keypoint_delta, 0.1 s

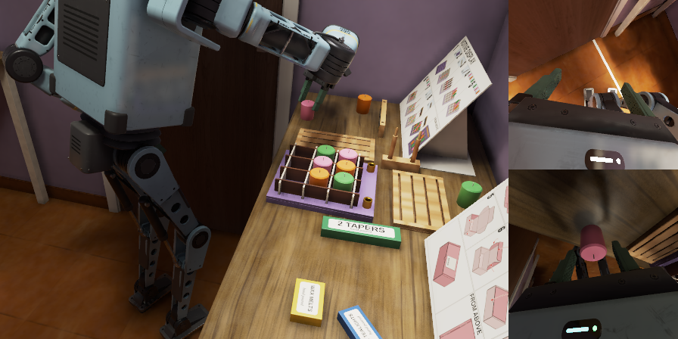R 199 592 1302, -32 93 -18, 49 0 -87, 67. L -336 810 1375, 48 84 26, 57 -7 -82, 110. Base. Camera 1447, 2 55 83, 100 -3 0

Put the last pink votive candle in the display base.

R500500500520500465480500535 L500500500 B500500500
